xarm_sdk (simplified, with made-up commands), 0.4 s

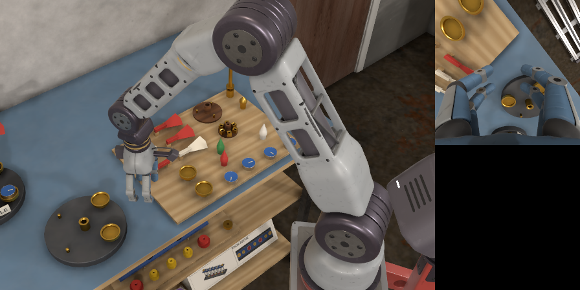R 750 -160 906, -1 0 -100, -3 100 0, 46, tips 19 -31 146, 18 31 147, -18 31 146, -18 -31 147. Camera 484 620 1906, 8 -68 -73, -99 -12 0
arm.set_servo_cartesian([749.6, -160.0, 905.7, 179.7, -0.4, -178.3])
arm.set_gripper_position(313)
arm.move_thumb(18.7, -31.3, 146.4)
arm.move_index(18.4, 31.1, 146.6)
arm.move_middle(-18.4, 31.3, 146.2)
arm.move_ring(-18.4, -31.1, 146.7)

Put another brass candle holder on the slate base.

arm.set_servo_cartesian([691.8, -241.7, 888.1, 180.1, -0.5, -189.8])
arm.set_gripper_position(315)
arm.move_thumb(18.7, -31.4, 146.4)
arm.move_index(18.4, 31.0, 146.7)
arm.move_middle(-18.4, 31.5, 146.2)
arm.move_ring(-18.4, -31.2, 146.6)
